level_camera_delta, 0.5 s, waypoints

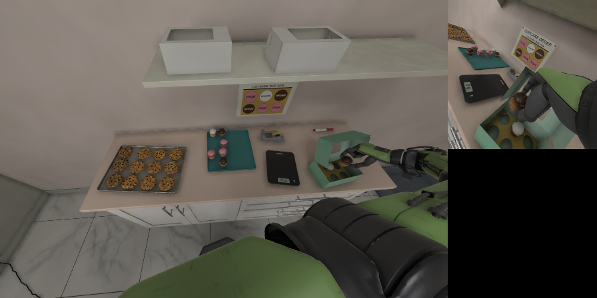R 553 567 356, -25 96 14, -51 -26 82, 23, tips 15 20 124, 15 72 126, 6 44 70, -10 40 62. Base. Camera 764, 0 80 59, 100 0 0

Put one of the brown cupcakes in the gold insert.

R550553542499568495497t500502500i500497500m500500501r500500501 B500500500
